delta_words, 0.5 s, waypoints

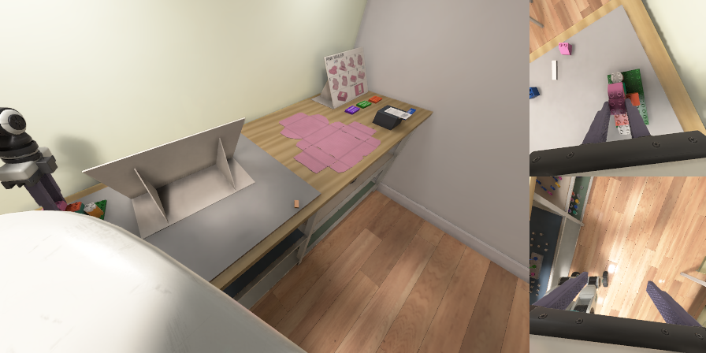R 443 258 -35, 0 100 0, 77 0 -63, 128. L -626 464 326, -12 97 -21, -38 15 91, 32. Base. Head 30 46. Camera 563, 0 72 70, 100 0 0

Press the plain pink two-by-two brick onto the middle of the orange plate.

R left 1 up 1 away 2 tipaway 0 L down 4 away 1 ccw 1 close 32 B500500500 E499500
